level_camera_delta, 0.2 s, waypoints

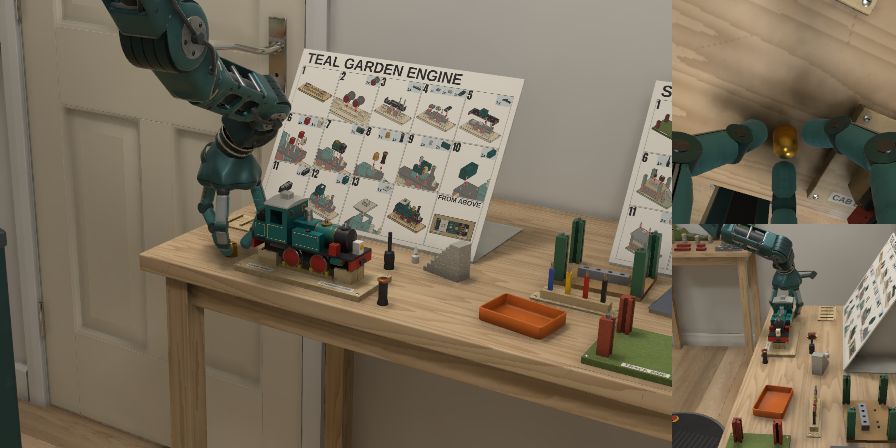R -153 609 1636, 0 100 0, 77 0 -64, 29, tips 0 -23 153, 20 12 152, -20 11 153. Base. Camera 1433, 1 33 94, 100 -2 0

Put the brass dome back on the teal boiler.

R500500500500500500492t500505500i496498500m505497499 B500500500
